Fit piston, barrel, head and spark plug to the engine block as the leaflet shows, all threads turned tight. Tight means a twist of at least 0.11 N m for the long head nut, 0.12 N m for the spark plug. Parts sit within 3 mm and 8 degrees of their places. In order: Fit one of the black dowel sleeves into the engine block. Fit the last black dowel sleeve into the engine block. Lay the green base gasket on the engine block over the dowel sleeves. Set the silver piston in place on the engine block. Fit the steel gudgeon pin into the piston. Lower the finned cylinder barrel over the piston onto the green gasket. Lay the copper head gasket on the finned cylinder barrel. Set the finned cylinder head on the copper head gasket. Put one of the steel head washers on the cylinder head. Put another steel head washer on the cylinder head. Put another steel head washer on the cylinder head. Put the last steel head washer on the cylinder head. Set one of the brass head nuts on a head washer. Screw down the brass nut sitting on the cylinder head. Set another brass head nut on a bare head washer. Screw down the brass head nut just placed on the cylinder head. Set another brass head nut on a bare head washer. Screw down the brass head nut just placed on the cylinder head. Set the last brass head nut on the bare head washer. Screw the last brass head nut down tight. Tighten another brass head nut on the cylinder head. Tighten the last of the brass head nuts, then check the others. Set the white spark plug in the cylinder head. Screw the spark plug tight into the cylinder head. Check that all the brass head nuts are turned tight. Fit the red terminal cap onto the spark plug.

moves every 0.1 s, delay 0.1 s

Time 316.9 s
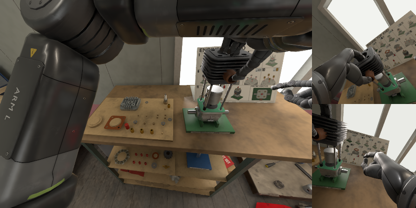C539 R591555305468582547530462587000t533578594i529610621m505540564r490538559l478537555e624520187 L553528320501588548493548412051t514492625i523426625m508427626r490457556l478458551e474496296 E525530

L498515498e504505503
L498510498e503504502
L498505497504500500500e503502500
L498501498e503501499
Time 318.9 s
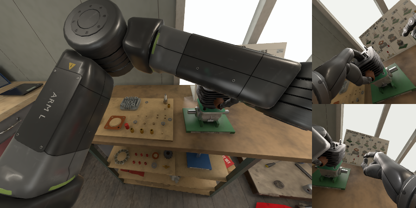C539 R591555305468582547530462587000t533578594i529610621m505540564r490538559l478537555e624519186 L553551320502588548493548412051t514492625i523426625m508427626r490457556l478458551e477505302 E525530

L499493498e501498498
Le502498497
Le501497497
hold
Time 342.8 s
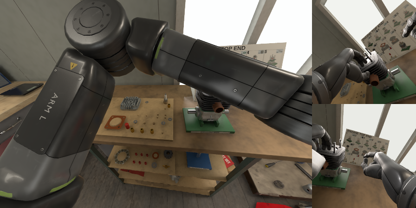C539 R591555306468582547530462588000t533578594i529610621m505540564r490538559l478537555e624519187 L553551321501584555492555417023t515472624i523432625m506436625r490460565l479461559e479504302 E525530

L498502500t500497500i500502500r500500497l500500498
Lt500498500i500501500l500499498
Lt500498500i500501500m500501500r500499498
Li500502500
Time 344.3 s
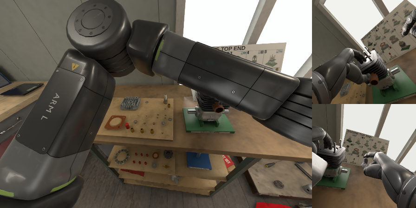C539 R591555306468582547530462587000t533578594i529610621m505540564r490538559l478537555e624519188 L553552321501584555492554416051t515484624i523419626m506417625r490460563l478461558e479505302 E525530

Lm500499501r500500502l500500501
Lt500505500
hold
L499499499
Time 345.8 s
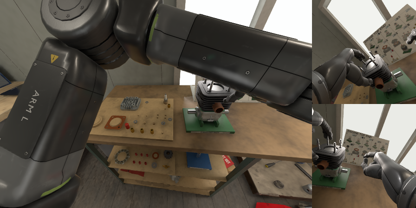C539 R591555306468582547530462587000t533578594i529610621m505540564r490538559l478537555e624520187 L553540320501584555492555417074t515498624i524409626m506408626r490460566l478461559e476497296 E525530

L498466497
L498472497
L498481498
L499490499
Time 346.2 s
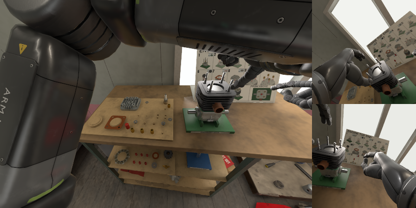C539 R591555306468582547530462587000t533578594i529610621m505540564r490538559l478537555e624520188 L553529319501584554492554416074t515498624i524409626m506408626r490460566l478461559e474493294 E525530

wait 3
L498499499
hold
L498500499
hold
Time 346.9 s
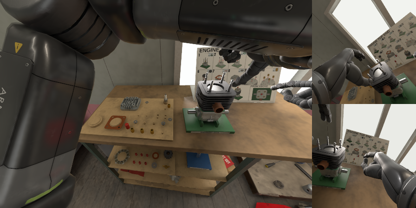C539 R591555306468582547530462587000t533578594i529610621m505540564r490538559l478537555e624520188 L553528319501584555492554416074t515498624i524409626m506408626r490460566l478461559e474493294 E525530

hold
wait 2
Lt500503500i498496500m500510499
Lt500508500i495491500m499532485
Lt500512499i493488498m500545461
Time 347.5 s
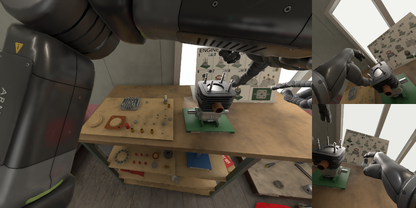C539 R591555306468582547530462587000t533578594i529610621m505540564r490538559l478537555e624520188 L553528319501584555492554416074t515500624i522406626m506415625r490460566l478461559e474493294 E525530

Lt500511499i494491498m501533455
Lm501514470
hold
Lm500500495
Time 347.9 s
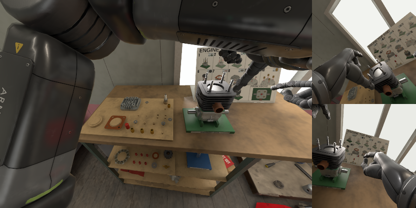C539 R591555306468582547530462587000t533578594i529610621m505540564r490538559l478537555e624520188 L553528319501584555492554416072t515512623i516394624m506456580r490460566l478461559e474493294 E525530

Lm500500496
L494501500500502501500t500498501i500502501
L484506502499506502500
L471512503498510504500e465501515
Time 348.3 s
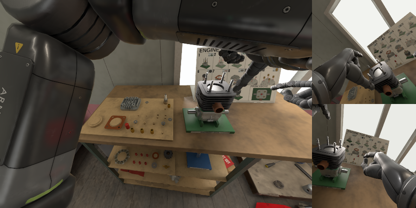C539 R591555306468582547530462587000t533578594i529610621m505540564r490538559l478537555e624520188 L552529319501584555491554417071t515512623i515395624m506457574r490460566l478461559e473493294 E525530

L459519505498515506500e448504520
L452522506497518507500e438509521
L448524507497520508500e430517522
L448524507497520509500e427523518
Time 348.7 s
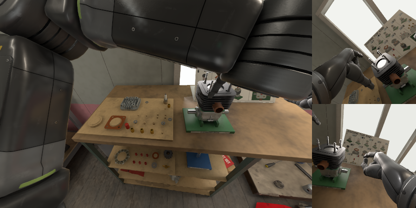C539 R591555306468582547530462587000t533578594i529610621m505540564r490538559l478537555e624519188 L538536320504585552472551419069t515510624i515396624m506457574r490460566l478461559e455495301 E525530

L448525506497519509500e426529512
L449525506496519508500e424536506
L449525507496520508500e422542498
L448524507497520508500
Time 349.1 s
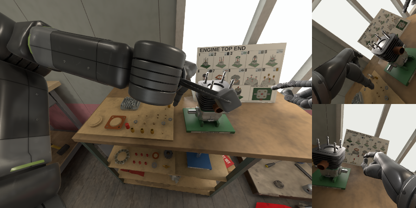C539 R591555306468582547530462587000t533578594i529610621m505540564r490538559l478537555e624520187 L518546323508588547445543428069t515510624i515396624m506457574r490460566l478461559e425506306 E525530

L448524507497519509500
L448524507497519509500
L449525507496520509500
L449525507497520508500
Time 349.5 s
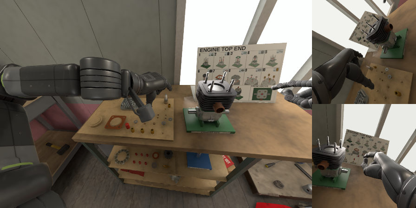C539 R592555306468582547530462587000t533578594i529610621m505540564r490538559l478537555e625520187 L496558326509591540421531448069t515510624i515396624m506457574r490460566l478461559e390532297 E525530

L449524507497520508500
L449524507497520508500
L450524507497520509500
L450525508498521509500
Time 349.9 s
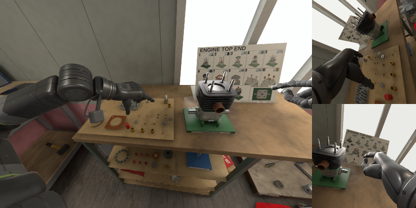C539 R592555306468582547530462587000t533578594i529610621m505540564r490538559l478537555e625520187 L478567328509594533408521467069t515510624i515396624m506457574r490460566l478461559e379547285 E525530

L451524507498521509500
L451524507497520509500
L453523506497519509500e496514486
L459520505498517508500e498512492
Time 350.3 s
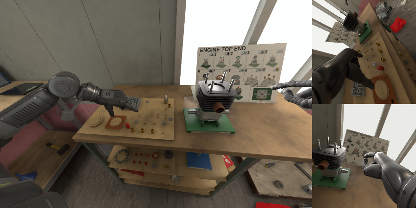C539 R592555306468582547530462587000t533578594i529610621m505540564r490538559l478537555e625520187 L458577331507596528401509494069t515510624i515396624m506457574r490460566l478461559e373556274 E525530

L469515504499513506500e499506496
L480509503499508504500
L491504501499504503500
hold
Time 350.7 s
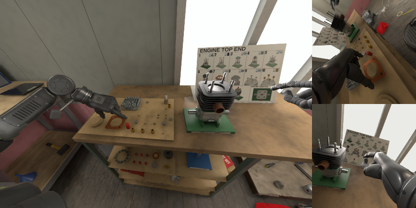C539 R592555306468582547530462587000t533578594i529610621m505540564r490538559l478537555e625520187 L444585333504597524401501513069t515510624i515396624m506457574r490460566l478461559e372560271 E525530

hold
hold
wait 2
L502499500
L503500500
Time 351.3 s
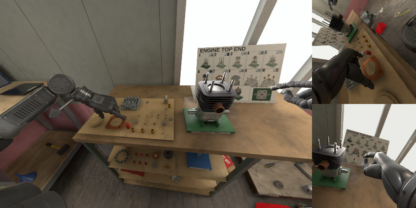C539 R592555306468582547530462587000t533578594i529610621m505540564r490538559l478537555e625520187 L444585333503597524401500513069t515510624i515396624m506457574r490460566l478461559e372559272 E525530

hold
hold
hold
L500507499
L500516499
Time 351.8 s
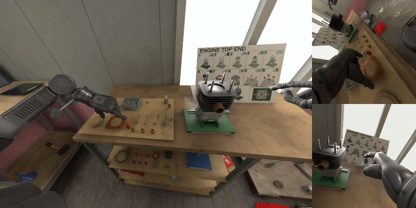C539 R592555306468582547530462587000t533578594i529610621m505540564r490538559l478537555e625520187 L444585334503597524401500513069t515510624i515396624m506457574r490460566l478461559e372559272 E525530

L500521499
L500518499
L500511499
hold
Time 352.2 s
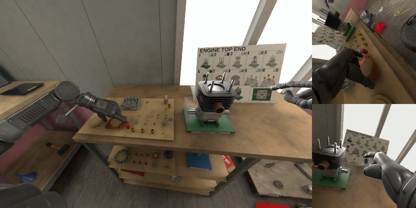C539 R592555306468582547530462587000t533578594i529610621m505540564r490538559l478537555e625520187 L444592333503597524401500513069t515510624i515396624m506457574r490460566l478461559e372560270 E525530

hold
hold
Lt500494501i500507501
hold
Li500507500
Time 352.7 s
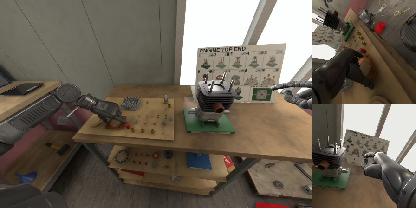C539 R592555306468582547530462587000t533578594i529610621m505540564r490538559l478537555e625520187 L444593333503597524401500513064t515508624i515401625m506457574r490460566l478461559e372560270 E525530

Li500505500
Lt500502500i500501500
Lt500499500i500503501m500500498r500500499l501500499
Lt500499500m500500497r500500498l501500498
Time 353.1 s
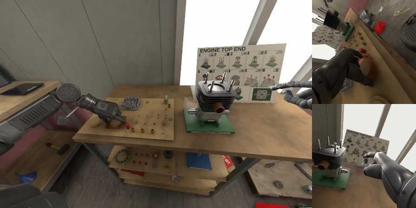C539 R592555306468582547530462587000t533578594i529610621m505540564r490538559l478537555e625520187 L444593333503597524401500513059t515505625i515405625m506457574r490460566l478461559e372560270 E525530

Lt500497501i500504501r500500497l500500497
Lm500500497
Lr500499498
Ll500499499
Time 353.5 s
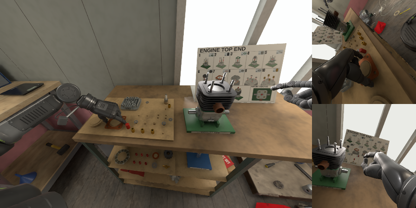C539 R592555306468582547530462587000t533578594i529610621m505540564r490538559l478537555e625520187 L444593333503597524401500513059t515506625i515406626m506457571r490460563l479461557e372560270 E525530

Lt500496501i500504500
L500496500t500495501i500505500m500500499r500499498l501499499
L500491500m500499498l501500498
L500485499t500495501r500499498l500500498
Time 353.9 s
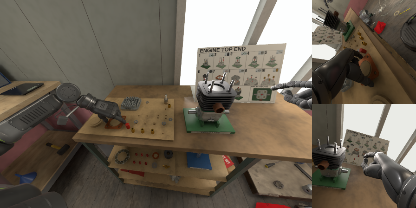C539 R592555306468582547530462587000t533578594i529610621m505540564r490538559l478537555e625520187 L444592333503597524401500513058t515505625i515407626m506456569r490459561l479460555e372560270 E525530

L503481499500499500500m500500498
L513478499500494500500
L526475500500488500500
L538472500500483500500
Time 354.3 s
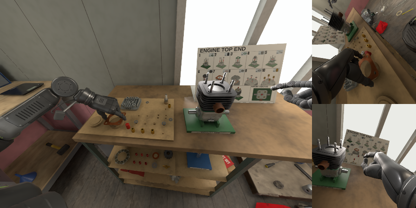C539 R592555306468582547530462587000t533578594i529610621m505540564r490538559l478537555e625520187 L447585333502597524400500508058t515505625i515407626m506456567r490458560l478460554e373559272 E525530

L545469500501480500500
L548468500501478500500
L548468500500478499500
L547468500500478499500e527460534
